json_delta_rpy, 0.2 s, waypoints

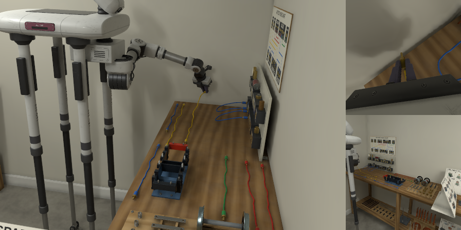R 634 513 103, 24 52 -82, 91 -42 0, 12. Base. Camera 740 -1475 717, -14 92 -37, 98 17 4

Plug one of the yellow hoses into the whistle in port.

{"arm": {"position": {"x": 35.5, "y": 7.3, "z": 30.0}, "rotation": {"roll": 0.0, "pitch": 0.0, "yaw": -10.5}, "grip": 0.00}, "base": {"forward": -0.2, "left": -0.3, "turn_left": 0.0}}
